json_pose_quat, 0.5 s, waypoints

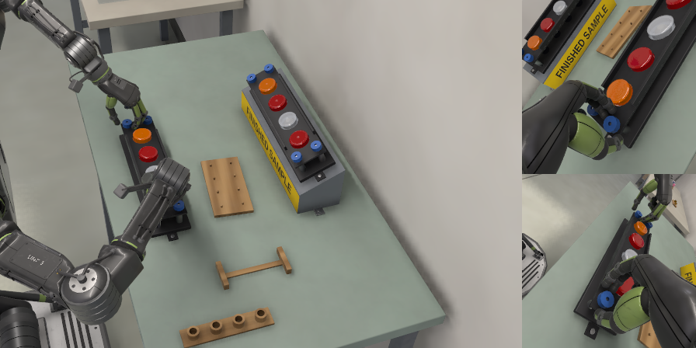R 411 -164 73, 0 0 -100, -3 100 0, 34, tips 15 22 124, 23 71 126, 6 71 125, -10 40 66, -21 39 60. L 413 165 72, 0 0 -100, -88 48 1, 33, tips 15 -23 124, 24 -71 125, 6 -71 125, -10 -40 66, -22 -39 60. Base. Camera 211 -1257 1261, 28 66 -70, 94 -35 5
{"right": {"position": [0.411, -0.164, 0.073], "rotation": [0.001, 0.014, -1.000, 0.002], "gripper": 0.034, "thumb": [0.015, 0.022, 0.124], "index": [0.023, 0.071, 0.126], "middle": [0.006, 0.071, 0.125], "ring": [-0.010, 0.040, 0.066], "little": [-0.021, 0.039, 0.060]}, "left": {"position": [0.413, 0.165, 0.072], "rotation": [0.001, 0.510, -0.860, -0.003], "gripper": 0.033, "thumb": [0.015, -0.023, 0.124], "index": [0.024, -0.071, 0.125], "middle": [0.006, -0.071, 0.125], "ring": [-0.010, -0.040, 0.066], "little": [-0.022, -0.039, 0.060]}, "base": [0.000, 0.000, 0.000]}

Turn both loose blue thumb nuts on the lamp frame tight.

{"right": {"position": [0.412, -0.162, 0.073], "rotation": [0.001, 0.489, -0.873, 0.003], "thumb": [0.015, 0.022, 0.125], "ring": [-0.010, 0.040, 0.065]}, "left": {"position": [0.414, 0.166, 0.073], "rotation": [0.002, 0.835, -0.550, 0.000], "gripper": 0.034, "thumb": [0.015, -0.022, 0.124], "little": [-0.021, -0.039, 0.060]}}
